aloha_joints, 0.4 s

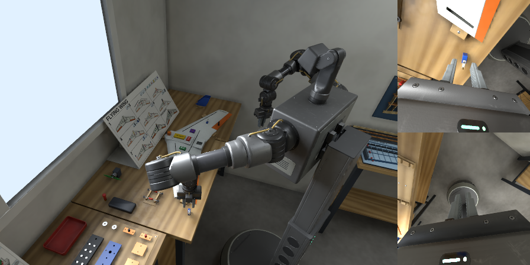R joints 95 43 -118 126 -68 -12 11, 402 -286 171, 0 0 -100, -37 -93 0, 12. L joints 78 64 -123 122 -53 -26 -84, 321 399 68, 1 0 -100, -70 -71 0, 33. Torso joints 915. Base. Camera -220 922 1116, 54 -56 -62, -70 -72 4
[1.360, 1.111, -2.142, 2.125, -0.926, -0.460, -1.459, 0.30, 1.650, 0.747, -2.059, 2.196, -1.179, -0.201, 0.199, 0.11, 0.915, 0.000, 0.000, 0.000]

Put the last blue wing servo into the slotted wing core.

[1.350, 1.109, -2.146, 2.114, -0.914, -0.461, -1.472, 0.30, 1.650, 0.746, -2.059, 2.195, -1.179, -0.202, 0.199, 0.11, 0.915, 0.000, 0.000, 0.000]
